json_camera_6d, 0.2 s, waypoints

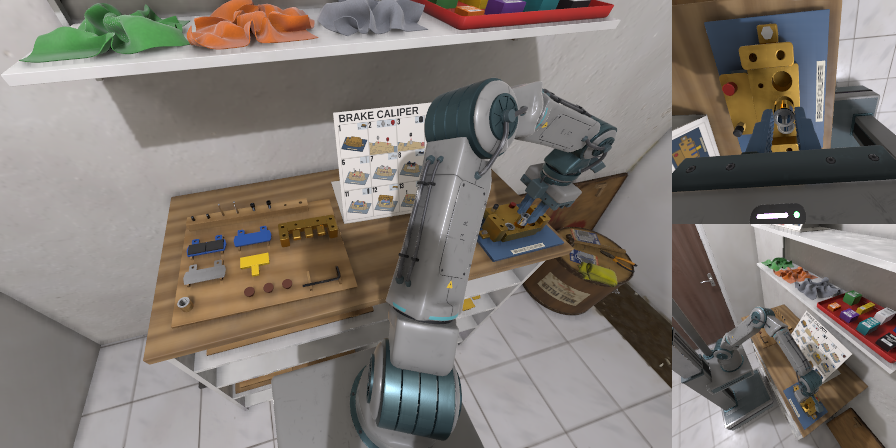R 496 -26 722, 0 66 75, 26 73 -64, 24. Base. Head -15 49. Camera 611, 0 -66 -75
{"arm": {"position": [0.496, -0.026, 0.722], "rotation": [0.964, -0.202, 0.171, 0.264, 0.725, -0.636], "gripper": 0.024}, "base": [0.000, 0.000, 0.000], "head": [-0.266, 0.848]}

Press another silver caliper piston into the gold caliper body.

{"arm": {"position": [0.497, -0.026, 0.722], "rotation": [0.964, -0.202, 0.171, 0.264, 0.725, -0.636], "gripper": 0.001}, "base": [0.000, 0.000, 0.000], "head": [-0.263, 0.848]}
